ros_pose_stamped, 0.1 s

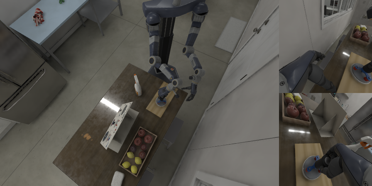R 639 -263 133, 1 -1 -100, 2 -100 1, 17, tips 15 25 124, 16 69 125, 6 45 63, -10 43 56, -22 42 51. L 663 -52 134, -6 -61 -79, -99 -8 14, 96, tips 15 12 123, 21 -106 124, 4 -106 125, -13 -107 122, -28 -104 102. Base. Camera 1101 -508 1425, -40 4 -92, 22 97 -6
right_pose: {position: {x: 0.6391, y: -0.2634, z: 0.1326}, orientation: {x: 1.000, y: 0.010, z: 0.006, w: 0.003}}
right_gripper: {position: 0.0169}
right_thumb: {thumb_x: 0.0146, thumb_y: 0.0251, thumb_z: 0.1235}
right_index: {index_x: 0.0158, index_y: 0.0687, index_z: 0.1251}
right_middle: {middle_x: 0.0064, middle_y: 0.0452, middle_z: 0.0628}
right_ring: {ring_x: -0.0100, ring_y: 0.0433, ring_z: 0.0555}
right_little: {little_x: -0.0219, little_y: 0.0418, little_z: 0.0505}
left_pose: {position: {x: 0.6632, y: -0.0517, z: 0.1336}, orientation: {x: 0.711, y: -0.625, z: 0.189, w: 0.262}}
left_gripper: {position: 0.0960}
left_thumb: {thumb_x: 0.0151, thumb_y: 0.0120, thumb_z: 0.1231}
left_index: {index_x: 0.0211, index_y: -0.1057, index_z: 0.1242}
left_middle: {middle_x: 0.0040, middle_y: -0.1062, middle_z: 0.1253}
left_ring: {ring_x: -0.0125, ring_y: -0.1069, ring_z: 0.1215}
left_little: {little_x: -0.0281, little_y: -0.1044, little_z: 0.1022}
base: {forward: 0.0000, left: 0.0000, turn_left: 0.000}

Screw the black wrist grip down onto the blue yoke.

right_pose: {position: {x: 0.6374, y: -0.2627, z: 0.1250}, orientation: {x: 1.000, y: 0.008, z: -0.001, w: 0.002}}
right_gripper: {position: 0.0018}
right_thumb: {thumb_x: 0.0200, thumb_y: 0.0577, thumb_z: 0.1113}
right_index: {index_x: 0.0206, index_y: 0.0351, index_z: 0.1114}
right_middle: {middle_x: 0.0065, middle_y: 0.0449, middle_z: 0.0631}
right_ring: {ring_x: -0.0104, ring_y: 0.0427, ring_z: 0.0556}
right_little: {little_x: -0.0213, little_y: 0.0414, little_z: 0.0510}
left_pose: {position: {x: 0.6635, y: -0.0525, z: 0.1334}, orientation: {x: 0.711, y: -0.625, z: 0.189, w: 0.262}}
left_thumb: {thumb_x: 0.0150, thumb_y: 0.0120, thumb_z: 0.1231}
left_index: {index_x: 0.0211, index_y: -0.1056, index_z: 0.1242}
left_ring: {ring_x: -0.0126, ring_y: -0.1069, ring_z: 0.1215}
base: {forward: 0.0001, left: 0.0001, turn_left: 0.000}
